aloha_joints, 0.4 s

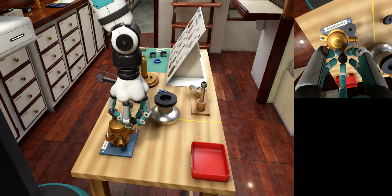R joints -13 41 115 0 24 -9, 510 103 104, 0 0 -100, 93 38 0, 34, tips 0 -25 146, 24 -8 147, 15 20 146, -15 20 147, -24 -8 147. Torso joints 864. Base. Camera 685 -391 529, -20 80 -56, 97 23 -2
[-0.223, 0.721, 2.007, -0.005, 0.415, -0.161, 0.21, 0.000, -0.025, 0.146, 0.024, -0.008, 0.147, 0.015, 0.020, 0.146, -0.015, 0.020, 0.147, -0.024, -0.008, 0.147, 0.864, 0.000, 0.000, 0.000]

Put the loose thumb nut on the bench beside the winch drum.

[-0.220, 0.720, 2.008, 0.008, 0.414, 0.669, 0.21, 0.000, -0.025, 0.146, 0.024, -0.008, 0.147, 0.015, 0.020, 0.147, -0.015, 0.019, 0.147, -0.024, -0.008, 0.146, 0.864, 0.000, 0.000, 0.000]
